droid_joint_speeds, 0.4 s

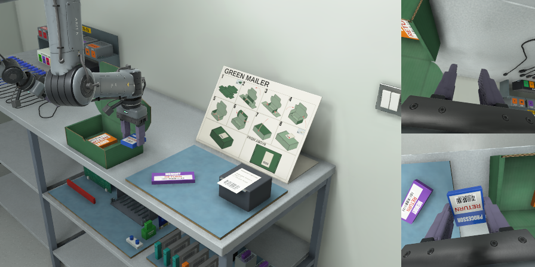R joints -18 12 -12 98 -29 -76 46, 283 -195 963, 0 0 -100, 4 100 0, 54. L joints -34 28 -27 104 16 -23 19, 296 216 993, 67 -11 -73, 16 99 -1, 40. Torso joints 766. Base. Camera -709 -1158 1701, 73 51 -47, 57 -82 1

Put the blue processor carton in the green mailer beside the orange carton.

[0.33, -0.08, -0.67, -0.23, 0.51, -0.09, 0.30, 0.45, 0.00, 0.00, 0.00, 0.00, 0.00, 0.00, 0.00, 0.57, 0.000, 0.000, 0.000, 0.000]
